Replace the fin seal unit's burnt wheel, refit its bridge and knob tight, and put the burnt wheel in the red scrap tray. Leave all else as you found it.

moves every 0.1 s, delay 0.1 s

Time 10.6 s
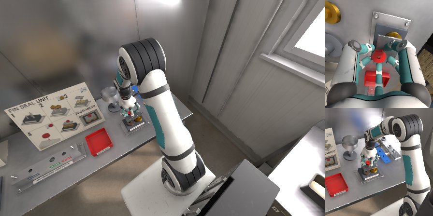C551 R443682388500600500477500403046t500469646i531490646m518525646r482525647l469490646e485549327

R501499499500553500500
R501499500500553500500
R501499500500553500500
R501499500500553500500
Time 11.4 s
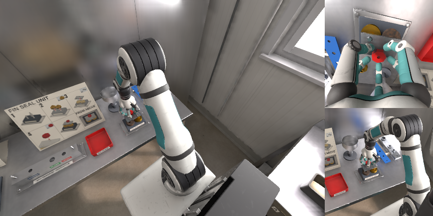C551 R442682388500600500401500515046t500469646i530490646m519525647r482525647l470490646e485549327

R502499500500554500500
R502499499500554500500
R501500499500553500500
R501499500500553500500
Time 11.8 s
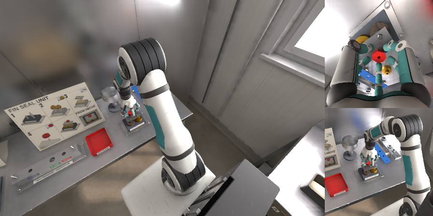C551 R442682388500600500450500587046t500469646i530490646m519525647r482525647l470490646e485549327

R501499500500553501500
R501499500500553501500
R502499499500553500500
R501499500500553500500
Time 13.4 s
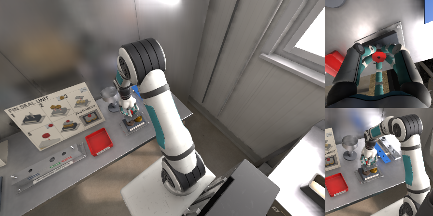C551 R442682388500600500574500432033t500476648i523492648m515520648r486520648l476492648e485550327

Rt500520489i476508484m484479483r516477483l527509484
Rt500518490i477507486m485480486r515479485l524508486
R501499499500495500500m484481486
R501498499500476500500m484480486r515479485l523509486
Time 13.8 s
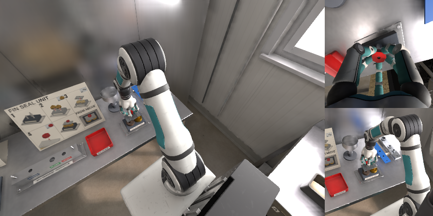C551 R442682388500600500574500433030t500477647i522494646m515519646r487519647l478492646e485550327

R501498499500457500500t500518490i476507485m484480485r516478484l524510485
R501498499500449500500t500519489i474507484m483478484r517477483l526510484
R502498499500447500500t500523487i470508481m480475480r519473479l530512480
R502498499500446501500t500523486i469508480m480474479r520473478l530512479
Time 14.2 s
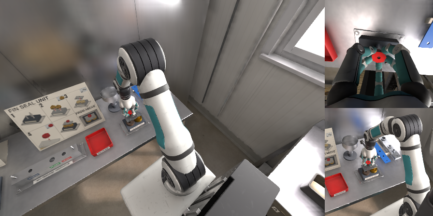C551 R442682388500600500598500479030t500477646i522494646m514519646r487518647l478492646e485550327

R502498499500447501500
R502498500500447500500
R501498500500447500500
R501498500500447500500
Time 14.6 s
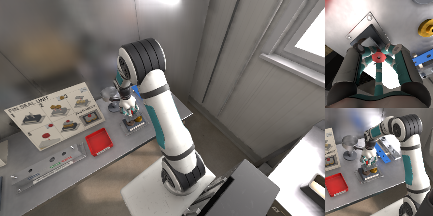C551 R443682388500600500584500555030t500478646i522494646m514518646r487518646l478492646e485550327

R502498500500447500500
R502498500500446501500
R502498500500446501500
R501498500500447500500i469507479m479475479l529513479
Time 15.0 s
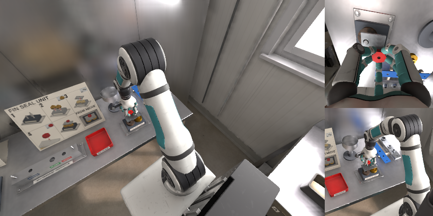C551 R443682388500600500519500598030t500478646i521494646m514518646r487518646l478492646e485550327

R501498500500447500500
R501498500500447500500
R501498500500447500500
R501498500500446500500
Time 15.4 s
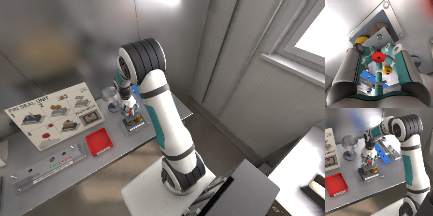C551 R442682388500600500436500577030t500478646i521494646m514518646r487518647l478492646e485550327

R501498500500446500500
R501498500500447500500
R501498500500447500500
R501498500500447500500
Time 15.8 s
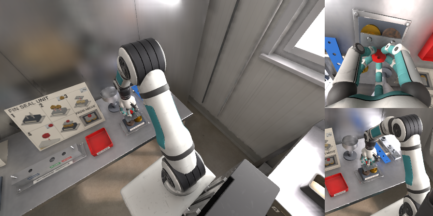C551 R442682388500600500400500508030t500478646i521494646m514518646r487518646l478492646e485550327

R501498500500447500500m478475479l529514480
R501498500500447500500
R501498500500447500500
R501498499500446500500
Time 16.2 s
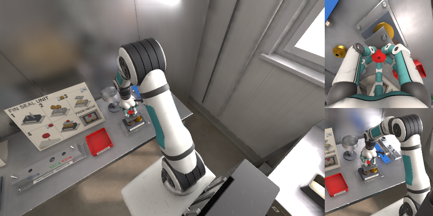C551 R442682388500600500418500442030t500478646i521494646m514519646r487518647l478493646e485550327

R501498499500446500500
R501498499500447500500t500520489i473506484m481478483r517476483l525512484
R501498499500447500500t500509496i488502494m491490494r508489494l511505494
R501498499500447500500t500499500i500500501m500500501r501500500l500500501
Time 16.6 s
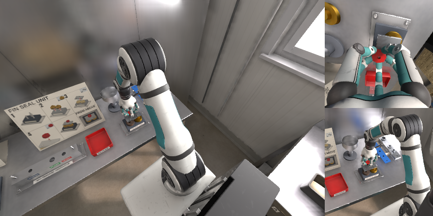C551 R442682388500600500484500401030t500478646i521494646m514519646r487518647l478493646e485550327

R501498499500462500500i501500500m500501500r500501500l499500500
R501499500500484500500
Rt500500499i500500499m500500499r500500499l500501499
Rt500498499i501499499m501501499r499501499l498500499
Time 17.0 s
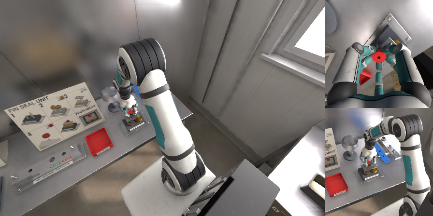C551 R442682388500600500537500407034t500475647i524494647m515521647r485520647l476491647e485550327

R502499499500516501500t500494499i505497499m503504499r496505499l494499499
R502499499500537501500t500494500i507496499m504505499r496506499l493499499
R501499499500550500500i505498500m502504500r497504500l496499500
R501499500500553499500i502499501
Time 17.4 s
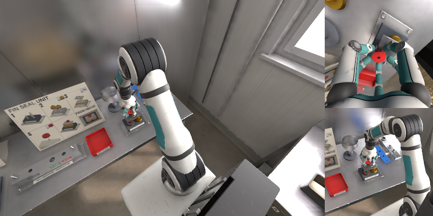C551 R442682388499600500502500400045t500470646i529491646m518524646r482524646l471490646e485549327

R501499500500553500500
R501499500500553500500
R501499499500553500500
R501499499500553500500
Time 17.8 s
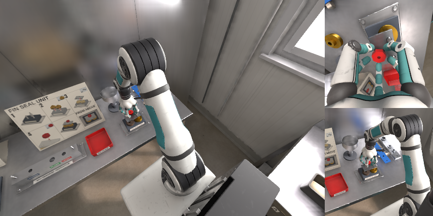C551 R442682388500600500430500428047t500469646i530490647m518526646r481525646l470490646e485549327

R501499500500553500500
R501499500500553500500
R501499500500553500500
R501499499500553500500
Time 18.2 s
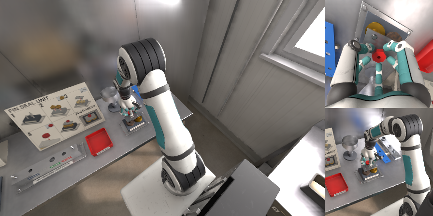C551 R442682388500600500400500499047t500469646i530490647m518526646r481525646l470490646e485549327

R501499499500554500500
R502499500500554500500
R502499500500553500500
R501499500500553501500
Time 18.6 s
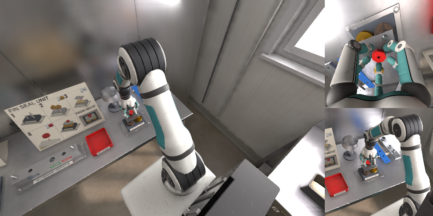C551 R443682388500600500430500571047t500469646i530490647m518526646r481525646l470490646e485549327

R501499499500553501500
R501499499500553500500
R501500500500553500500
R501500500500553500500
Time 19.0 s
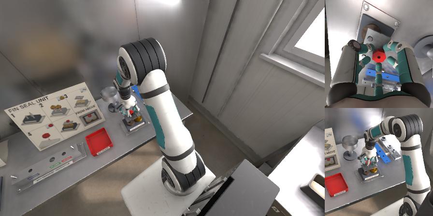C551 R442682388500600500502500600047t500469646i530490647m518526646r481525646l470490646e485549327

R502499500500553500500
R501499499500553500500
R501499499500553500500
R501499500500553500500
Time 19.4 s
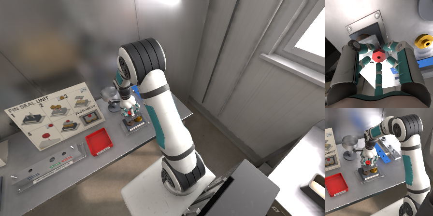C551 R442682388500600500572500569047t500469646i529490647m518526646r481525646l470490646e485549327

R501499500500553500500
R501499500500553500500t500503500i496501499m498497500r502498500l502501500
R501499499500553500500t500504500i495502499m497496500r503496500l504501500
R502499499501553500500t500504500i495502500
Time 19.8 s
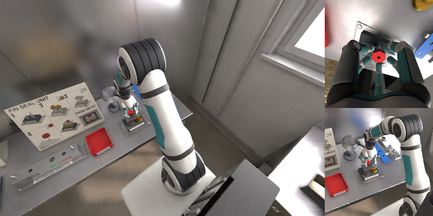C551 R442682388500600500600500497044t500470646i528491647m518525647r482525646l471490646e485550327

R502499500501553500500t500504500i496501500m497496500r503496500l504501500
R501499500500545500500t500504500i496501500m497496500r503496500l504502500
R501499500500525500500t500504500i495501500m497496500r503496500l504502500
Rt500499500m497496500r500499500l504502500
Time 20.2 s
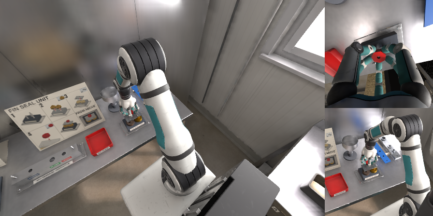C551 R442682388500600500575500434035t500474647i523492647m515520647r486521647l476492646e485549327

Rt500502499i498501499m498497499r502496499l502501499
Rt500511495i486506492m491487492r509486492l514504493
R501500499500492500500t500520489i475509483m484478483r516477483l525508484
R501499499500472500500t500523486i470511478m481474478r519473478l530510479
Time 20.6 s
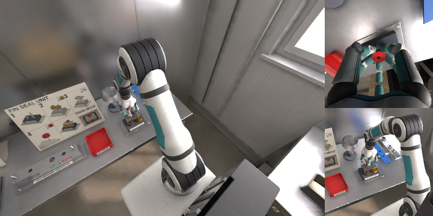C551 R443682388500600500574500433032t500476646i521492646m513518647r487520647l477493646e485549327

R501499499500454501500t500522487i471510480m482475479l529510480
R501498499500447501500m482475480r517474480
R501498499500447500500t500521488i472511481r517473480l529509481
R501498499500447500500
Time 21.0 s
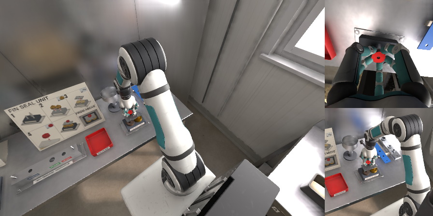C551 R443682388499600500599501483030t500477645i520492645m513518646r488520646l478493645e485549327

R501498499500447500500
R501498499500447500500
R501498499500446500500
R502498499500446500500
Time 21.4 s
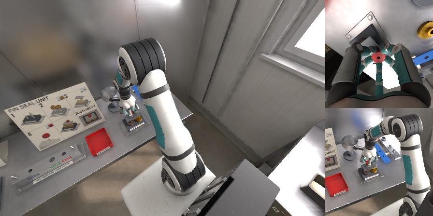C551 R442682388500600500581500558030t500477645i520492645m513518646r488520646l478493645e485549327

R502498499500447500500
R502498499500447500500
R502498499500447500500
R502498499500447500500
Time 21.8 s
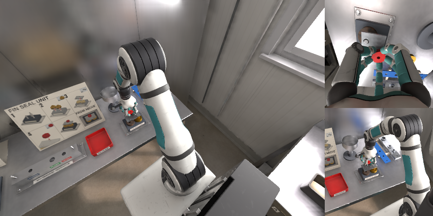C551 R442682388500600500515500599030t500477645i520492645m513518646r488520646l478493645e485549327

R502498499500447500500
R502498500500447500500
R502498500500447500500m483475480r516472479
R502498500500446500500
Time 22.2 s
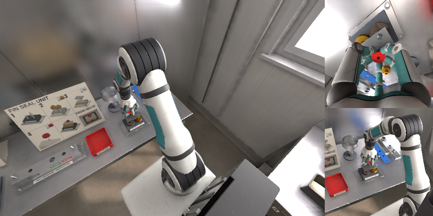C551 R442682388500600500441500580030t500477645i520492645m513518646r488520646l478493645e485549327

R502498500500446500500
R502498500500447500500
R502498500500447500500
R502498501500447500500
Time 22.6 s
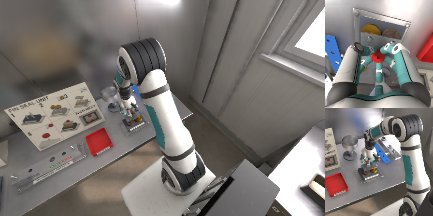C551 R442682388500600500400500504030t500477645i520492645m512518646r487519646l478493645e485549327

R501498501500447500500
R501498500500447500500i473512481
R501498500500446500500
R501498500500446500500
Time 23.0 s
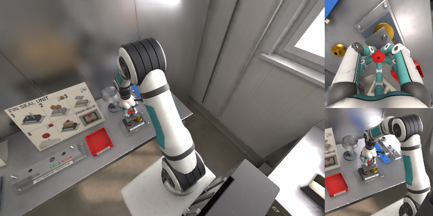C551 R442682388500600500427500431030t500477645i520492645m512518646r487519646l478493645e485549327

R501498500500447501500
R501498500500447501500t500517491i479509487m487480487r513478486l522508487
R501498500501447500500t500506497i492503496m495493496r505492496l508503496
R500498500501449500500t500499500i501500500m500501500r500500501l500500501
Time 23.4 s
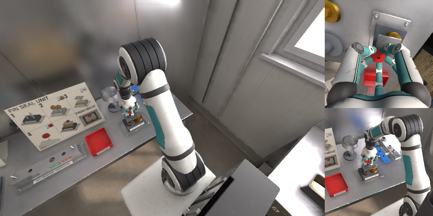C551 R443682388500600500498500400030t500477645i520492645m513518646r487520646l477493645e485549327

R500498500500467500500r500500499l500499500
R501499500500487500500t500499500m500500499l499500500
Ri500500499r500500499
R501499499500502500500t500498499i502499499m502501499r499502499l497500499
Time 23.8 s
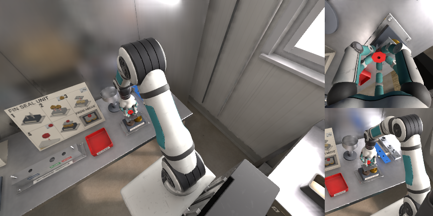C551 R442681388500600500537500407035t500474646i523492646m514521646r486521646l476492646e485549327

R501499499500520500500t500496499i503498499m503502499r498503499l496499499
R501499499500541500500i503498500r498503500
R501499499500551501500t500499500i502499500m501501500r499501500l499499500
R501499500500553501500
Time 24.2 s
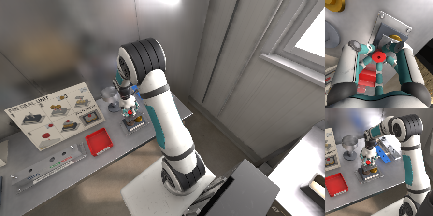C551 R442681388500600500508500400041t500471645i525491645m516522645r484524646l473492645e485549327

R502499500500553500500t500500501i502500501m501502501r498501501l499500501
R502499499500553500500t500499501i503500501m502502501
R501499499500553500500t500498501l498500501
R501499500499553500500l499499501
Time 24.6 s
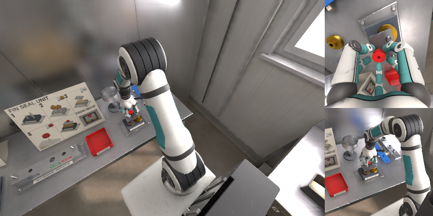C551 R442681388500600501428500431044t500470646i528491646m517524646r483525646l472491646e485549326

R501500500499553500500
R501500500500554500500
R501499499500553500500m500501500
R501498499500553500500
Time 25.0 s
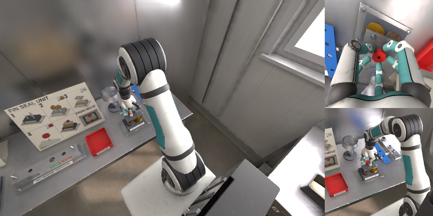C551 R442682388500600500400500504045t500470646i529490646m518524646r482525647l471490647e485549327

R501499500500553500500
R501499500500553500500
R501499500500553500500
R502499500500553500500
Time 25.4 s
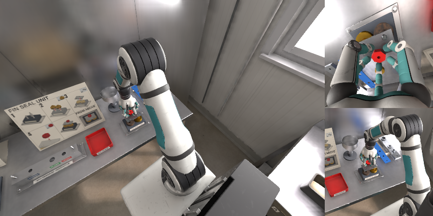C551 R442681388500600500432500574045t500469646i529490646m518525646r482525647l471490647e485549327

R502499500500553500500
R501499499500553500500
R501499499500553500500
R501499500500554500500
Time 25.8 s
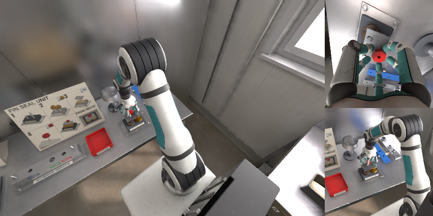C551 R442681388500600500505500600045t500469646i529490646m518525646r482525647l471490647e485549327

R501499500501554500500
R501500500501553500500
R501499499500553501500
R502499499500553501500
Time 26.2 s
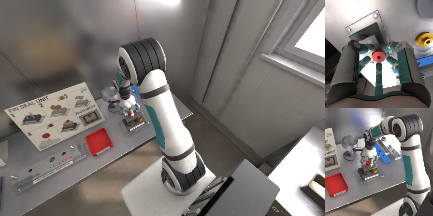C551 R442681388500600500575500566045t500469646i529490646m518525646r482525647l471490647e485549327

R502499500500553500500r500499500l501501500
R501499500500553500500t500504500i497501500m498497500r502496500l504502500
R501499499500553500500i496501500m498496500r503496500l505502500
R501499499500553500500t500504500m498496500r503496500l505502500
